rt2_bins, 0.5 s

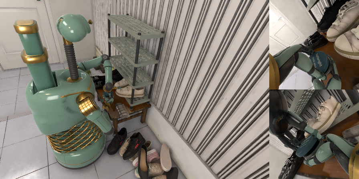R 292 162 342, -3 100 0, 99 3 -13, 38, tips 13 6 105, 18 80 105, 4 32 103. L 295 150 377, 13 12 -98, 5 -99 -12, 73, tips 11 5 105, 18 -81 107, 3 -80 106. Camera -5 -727 1150, 42 66 -62, 88 -47 9

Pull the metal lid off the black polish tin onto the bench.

0 125 124 111 89 109 133 182 128 128 128 128 128 128 128 130 129 126 182 116 122 128 108 72 128 128 128 128 128 128 128 128 128
